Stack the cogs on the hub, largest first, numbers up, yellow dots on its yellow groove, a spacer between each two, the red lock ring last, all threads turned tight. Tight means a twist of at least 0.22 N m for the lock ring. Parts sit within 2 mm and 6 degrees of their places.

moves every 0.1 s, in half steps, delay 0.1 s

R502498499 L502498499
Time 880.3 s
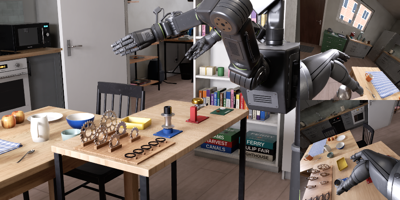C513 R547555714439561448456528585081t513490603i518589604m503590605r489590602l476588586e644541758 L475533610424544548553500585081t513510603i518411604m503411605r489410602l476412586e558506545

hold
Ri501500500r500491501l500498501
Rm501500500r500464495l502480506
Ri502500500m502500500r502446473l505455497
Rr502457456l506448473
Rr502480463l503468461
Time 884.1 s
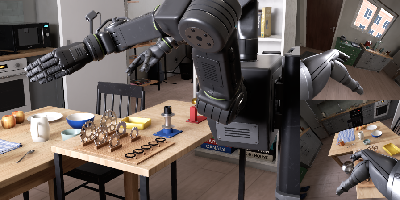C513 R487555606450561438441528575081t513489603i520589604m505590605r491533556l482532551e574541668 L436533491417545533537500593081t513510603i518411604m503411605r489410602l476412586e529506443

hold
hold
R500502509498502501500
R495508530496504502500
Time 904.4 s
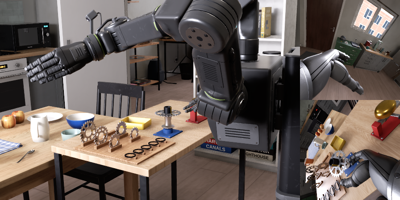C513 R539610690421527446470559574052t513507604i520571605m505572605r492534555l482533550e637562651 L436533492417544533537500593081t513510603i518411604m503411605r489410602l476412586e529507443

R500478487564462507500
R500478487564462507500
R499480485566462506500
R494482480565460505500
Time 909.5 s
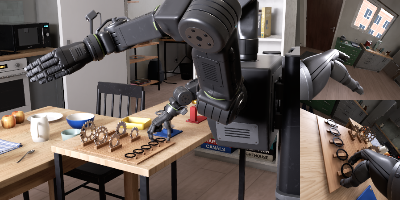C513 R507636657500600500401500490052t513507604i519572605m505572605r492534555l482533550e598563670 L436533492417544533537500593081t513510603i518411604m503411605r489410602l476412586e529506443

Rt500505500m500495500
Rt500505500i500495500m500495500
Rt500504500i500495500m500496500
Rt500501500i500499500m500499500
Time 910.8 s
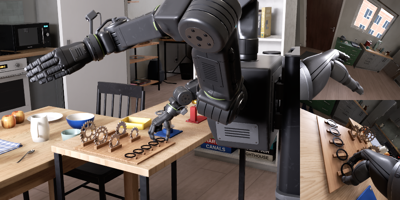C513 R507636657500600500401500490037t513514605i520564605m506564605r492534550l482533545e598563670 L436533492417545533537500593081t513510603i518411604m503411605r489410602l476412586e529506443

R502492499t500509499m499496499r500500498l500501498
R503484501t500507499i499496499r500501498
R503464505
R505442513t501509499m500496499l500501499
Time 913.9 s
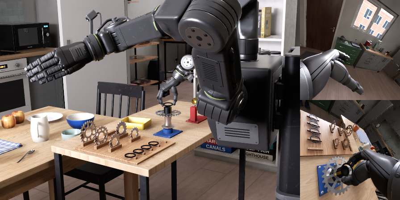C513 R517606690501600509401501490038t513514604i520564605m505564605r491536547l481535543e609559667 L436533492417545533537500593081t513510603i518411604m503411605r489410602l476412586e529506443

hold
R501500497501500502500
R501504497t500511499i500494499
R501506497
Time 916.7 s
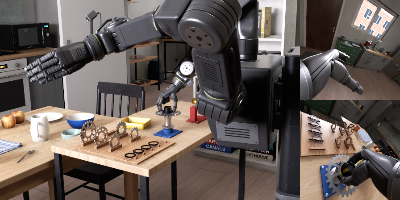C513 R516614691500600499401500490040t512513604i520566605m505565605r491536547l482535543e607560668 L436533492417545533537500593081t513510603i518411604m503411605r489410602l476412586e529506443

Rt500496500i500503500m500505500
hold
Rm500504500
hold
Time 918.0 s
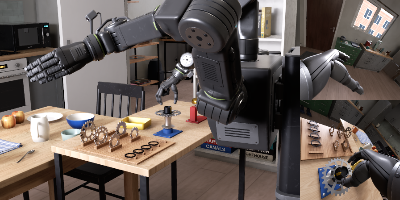C513 R516603691500600500401500490049t512509604i520570605m505571605r491535551l482534547e608558667 L436533492417544533537500593081t513510603i518411604m503411605r489410602l476412586e529506443

hold
R502498499t501500500l501500501
Rr500500502
hold
Rl500500501
Rr500500501
Rl500499501
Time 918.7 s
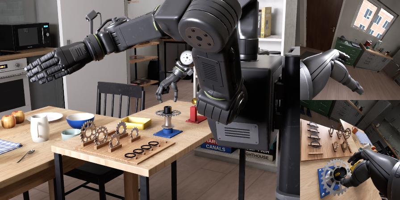C513 R516603691500600499401500490049t513509604i520570605m505571605r491534555l482533550e608558667 L436533492417545533537500593081t513510603i518411604m503411605r489410602l476412586e529506443

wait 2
R478496491492506502500t500506500i500494500m500495500
R450494485484514504500t500512500i500488500m500489500
R408490475474524507500t500512500i500488500m500488500
R380488467467532510500
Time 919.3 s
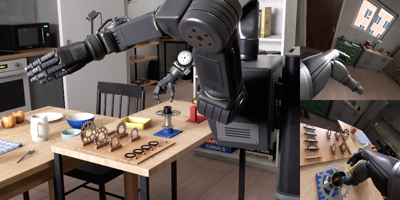C513 R509602689498600492400498497030t513518605i520560605m505561605r491534555l482533550e602558669 L436533492417544533537500593081t513510603i518411604m503411605r489410602l476412586e529506443

R361486461461536511500t500504499i500498499m500498499e399496514
R356488460459538512500t500499500i500499500m500498500e394496507
R356492460459538512500t500499500m501500500e389500503
R357498459459540512500t500505499i500497500m500497499e389508494
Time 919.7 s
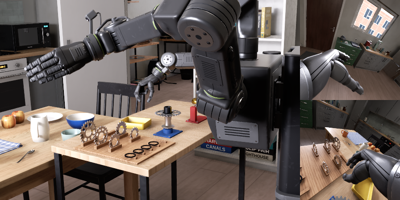C513 R484600682488595470402494519025t513520604i520557605m505558605r491534555l482533550e584558671 L436533492417544533537500593081t513510603i518411604m503411605r489410602l476412586e529506442

R357504459460540514500t500501500i500499500m500498500e388510488
R357508459460540514500t500502500i500499500m500499500
R357514459460540514500t500507498i499496499m500496499r500500499l501500499
R364520459462538513500t500499500i500501500m500501500r500500501l501500500
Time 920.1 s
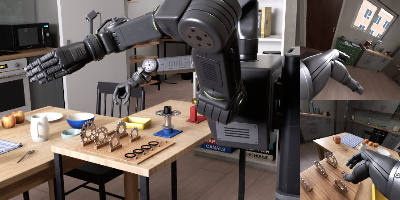C513 R462601675475585454408495540021t513523604i520556605m505556605r491534555l482533550e569559669 L436533492417545533537500593081t513510603i518411604m503411605r489410602l476412586e529506443

R388534461469530509500t500505499i500498500m500498500r500500499
R418548463480520508500t500497501i500501501m500501501r500500501l500500501
R450554469489512505500t500502500i500499500m500499500r500499500l499500500
R473548478t500497501i500501500m500500501r500500501l500500501
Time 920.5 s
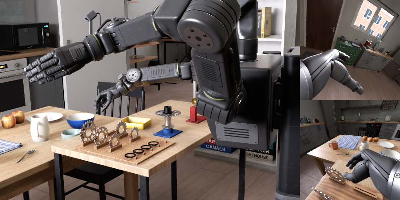C513 R442608668462574445416499555017t513525604i520555605m505555605r491534555l482533550e550566662 L436533492417545533537500593081t513510603i518411604m503411605r489410602l476412586e529506442

R490530489
R499514494l501500500
hold
hold
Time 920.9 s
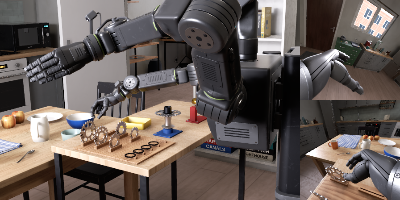C513 R440613667461574445417498556019t513524604i520555605m505555606r491534556l482533550e549568661 L436533492417545533537500593081t513510603i518411604m503411605r489410602l476412586e529506442

R502498499
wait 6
R504498500
hold
hold
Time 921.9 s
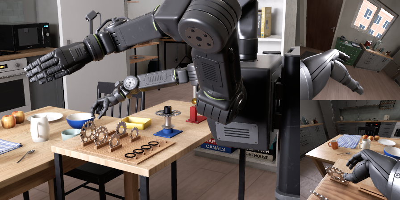C513 R441613667461574445417498556019t513523604i520555605m505555606r491534556l482533550e549568661 L436533492417545533537500593081t513510603i518411604m503411605r489410602l476412586e529506442

hold
R499506494
R494514488
R491522482
R488524481
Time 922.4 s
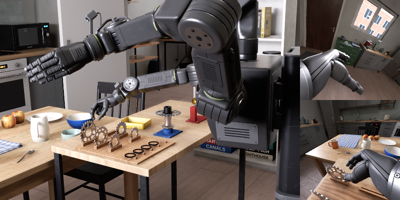C513 R440615665461574445417498556019t513523604i520555605m505555606r491534556l482533550e548570660 L436533492417545533537500593081t513510603i518411604m503411605r489410602l476412586e529506442

R491522482
R493516486
R497508490
hold
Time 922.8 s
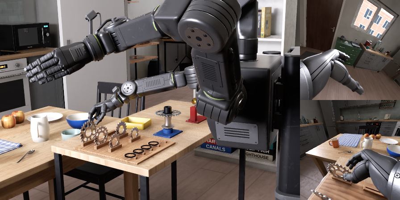C513 R438618663461574445417498556019t513523604i520555605m505555606r491534556l482533550e546571659 L436533492417545533537500593081t513510603i518411604m503411605r489410602l476412586e529506442

hold
hold
Rt500502500i500498500m500496499
Rt500504500i500496500m500494499
Rt500504500i500496500
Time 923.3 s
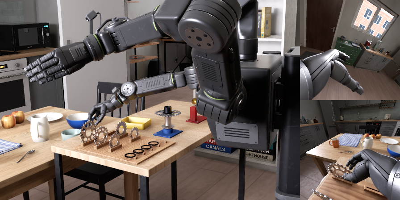C513 R438618663461574445417498556015t513525604i520554605m505552605r491534556l482533550e546571659 L436533492417545533537500593081t513510603i518411604m503411605r489410602l476412586e529506442

Rt500504500i500496500m500496500
Rt500504500i500496500m500496500
Ri500496500m500496500
Rt500504500i500495500m500496500
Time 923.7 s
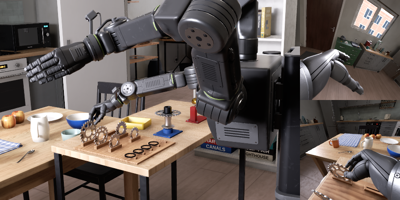C513 R438618663461574445417498556005t513530604i520549605m505546605r491534556l482533550e546571659 L436533492417545533537500593081t513510603i518411604m503411605r489410602l476412586e529506442

Rt500504500i500495500m500496500
Rt500504500i500495500m500496500
Rt500504500i500496500m500501500
Rt500506498i499497499m500497498r500500499
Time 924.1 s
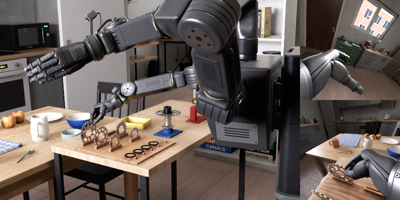C513 R438618663461574445417498556000t513532605i520544606m505544606r491534556l482533550e546571659 L436533492417545533537500593081t513510603i518411604m503411605r489410602l476412586e529506442

Rt502517492i498492496m499491495r500500498l500500498
R502500499t503527485i496487493m498485492r500500497
Rt504529483i496486492m498485491
R502498499499500498500t504528484i497485492m498485491r500500498l501500498
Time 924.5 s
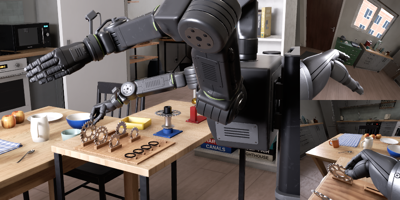C513 R438618663461574445417498556000t512535604i517543605m506543605r492534553l482533548e546571659 L436533492417545533537500593081t513510603i518411604m503411605r489410602l476412586e529506442

Rr500500498
Ri496486493r500500498l501500498
Ri495487494r500500498l500500498
hold
Rr500500498l500500498
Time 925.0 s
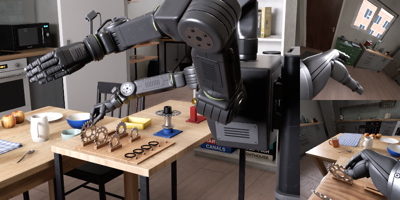C513 R438618663462574445417499556000t513535604i521543605m505543605r492534551l483533546e546571658 L436533492417545533537500593081t513510603i518411604m503411605r489410602l476412586e529506442

hold
R504492498
R504482500t504529484r500501498l500501499e499484503
R504460500
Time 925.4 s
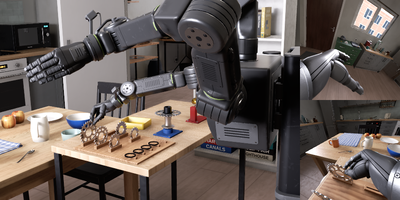C513 R438618663462574445417499556000t513534604i523542605m505543605r492534549l482533544e546570659 L436533492417545533537500593081t513510603i518411604m503411605r489410602l476412586e529506442

R510436502498502501500
R514412502496506500500
R526402507490510498500
R545416513479520495500
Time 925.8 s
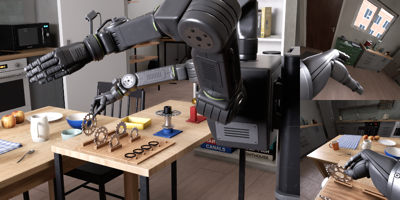C513 R439607663461573445418500558000t513534604i523542605m505543605r492534548l482534544e548565661 L436533492417544533537500593081t513510603i518411604m503411605r489410602l476412586e529506442

R567442522468530494500i493487493r500501499l500501499
R586468528460540491500e583456534
R596482529454544490500e594464530
R601488531452546489500e596468525
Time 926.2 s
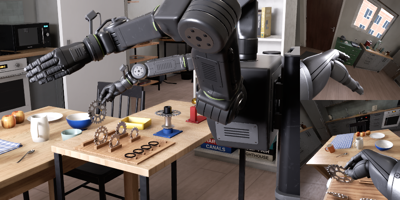C513 R450597667452564440431514571000t513534604i520543605m505543605r492535547l482535543e559556666 L436533492417544533537500593081t513510603i518411604m503411605r489410602l476412586e529506442

R601490531452546489500
R601490529452546489500
R601490529452546489500
R602490528452546489500
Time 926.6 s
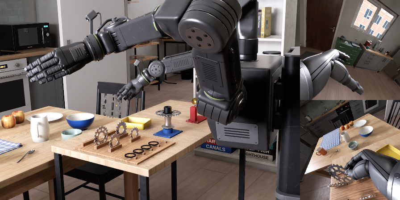C513 R468595673437548439457543579000t513534604i520543605m505543605r492535547l482535543e580551670 L436533492417545533537500593081t513510603i518411604m503411605r489410602l476412586e529506442

R602490528452546489500
R601492527452546489500
R600496528452546489500
R600504528452546489500
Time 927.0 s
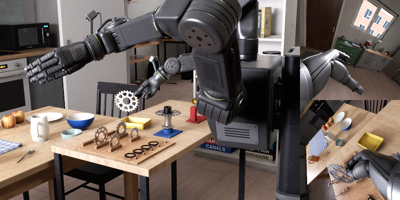C513 R483593677425537446479564574000t513534604i520543605m505543605r492535547l482535543e593553670 L436533492417544533537500593081t513510603i518411604m503411605r489410602l476412586e529506442

R600512528452548489500
R600516528452548491500
R600518528452546491500
R600520528452546489500
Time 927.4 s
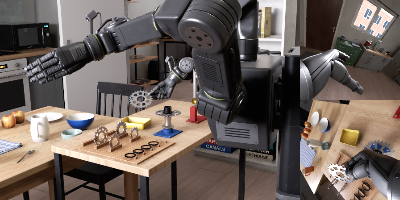C513 R502595683412527462504585552000t513534604i520543605m505543605r492535547l482535543e612560666 L436533492417545533537500593081t513510603i518411604m503411605r489410602l476412586e529506443

R600520528452546489500e569540467
R599520526452546489500e566538466
R596520525454546490500e559536465
R588524522459540490500e549530468
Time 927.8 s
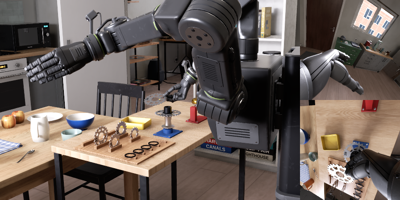C513 R516598688406525478519595526000t513534604i520543605m505543605r492535547l482535543e621565662 L436533492417545533537500593081t513510603i518411604m503411605r489410602l476412586e529506443

R573526519464534491500e538520474
R547528512477522494500e523512484
R523524506
R508516503
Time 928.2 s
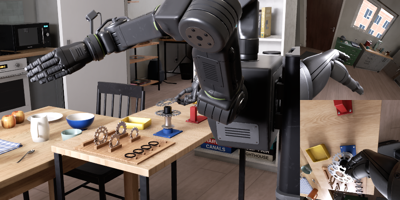C513 R528603691404526491526597504000t513534604i520543605m505543605r492535547l482535543e628569657 L436533492417545533537500593081t513510603i518411604m503411605r489410602l476412586e529506443

hold
R502500499500500500500
hold
hold
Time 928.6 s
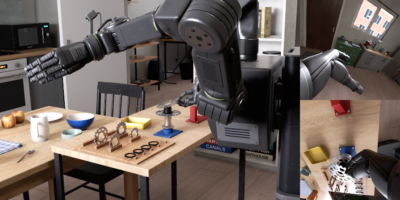C513 R528605692404526492526596503000t513534604i520543605m505543605r492535547l482535543e629569657 L436533492417545533537500593081t513510603i518411604m503411605r489410602l476412586e529506443

R501498497
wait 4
R501498497
hold
hold
R501504497502500504500t506529484i496485492m498487492r499501500
R501508497502500508500
R503514496503500510500
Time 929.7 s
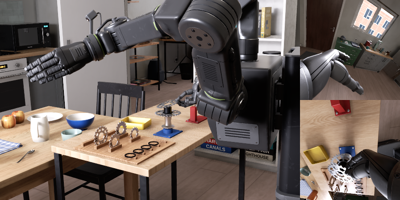C513 R528605692404526492526597503000t513534604i520543605m506543605r492536547l482535543e629569657 L436533492417545533537500593081t513510603i518411604m503411605r489410602l476412586e529506443

R503514496503500510500
R503510496
R501508497500500504500
hold
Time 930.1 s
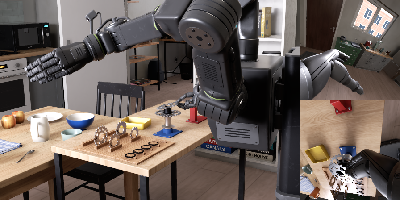C513 R528607691403521492521598504000t514534604i519543605m506542604r491536547l482535543e630570655 L436533492417545533537500593081t513510603i518411604m503411605r489410602l476412586e529506443

R502504499
hold
R506500499
R506500499501500502500
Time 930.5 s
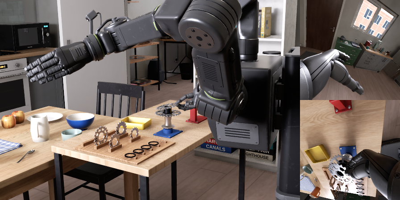C513 R528608691402520492520598504000t514534604i519543605m506542604r491536547l482535543e630570655 L436533492417545533537500593081t513510603i518411604m503411605r489410602l476412586e529506443

R506502499500500504500
R508504498499500507500
R508506498499500512500t504528484
R506508499498500514500
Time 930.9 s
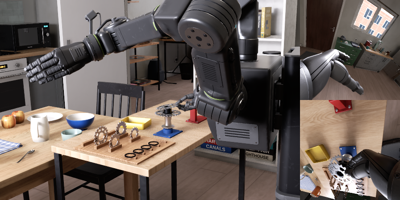C513 R528609691402518492518598504000t514534604i519543605m506543605r491536547l482535543e631571655 L436533492417545533537500593081t513510603i518411604m503411605r489410602l476412586e529506443

R506510499498500514500
hold
R506504499500500504500
hold
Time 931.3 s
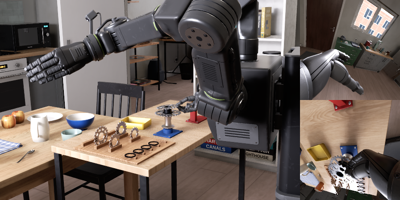C513 R528610691401511492511599503000t514534604i519543605m506542605r491536547l482535543e632573653 L436533492417545533537500593081t513510603i518411604m503411605r489410602l476412586e529506443

R504498498
hold
hold
hold
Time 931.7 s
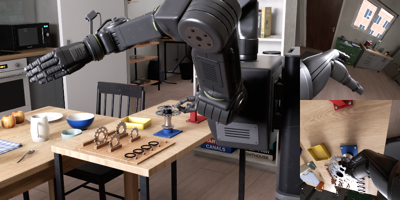C513 R528610691401510492510599503000t514534604i519543605m506543605r491536547l482535543e632573653 L436533492417545533537500593081t513510603i518411604m503411605r489410602l476412586e529506443

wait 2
Rt501515494i499492497m498493497
R504496498t501500500i500499500m500499500
R506496499t500499500i500501500m500501500
R511496499t500499499i500501499m501501499
R518498500t500499499i500502499m500502499
R524496499t500499500i500502500m500502500
